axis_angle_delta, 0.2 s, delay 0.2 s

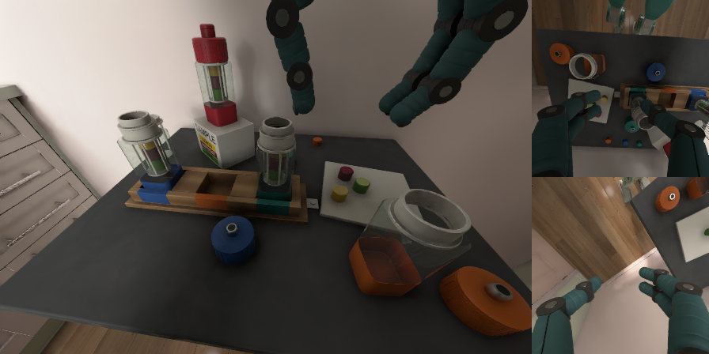R 415 -373 230, 2 3 -100, 35 94 4, 51, tips 0 -35 145, 12 34 147, -12 34 146. L 347 16 204, 0 0 -100, -23 97 0, 54, tips 0 37 145, 12 -35 147, -12 -35 147. Base. Head 20 40. Camera 188 29 245, 72 26 -64, 34 -94 0

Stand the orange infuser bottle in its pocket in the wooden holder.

right position: 0.0 0.0 0.0; rotation: 0.80 -0.58 0.12 0.1; gripper: 5.2; thumb: 0.0 0.0 0.0; index: 0.0 0.1 0.0; middle: 0.0 0.0 0.0
left position: -1.7 -7.6 -2.7; rotation: -0.11 -0.01 0.99 2.9; gripper: 5.5; thumb: 0.0 0.1 0.0; index: 0.0 0.0 0.0; middle: 0.0 0.0 0.0
base: 0.0 0.0 0.0
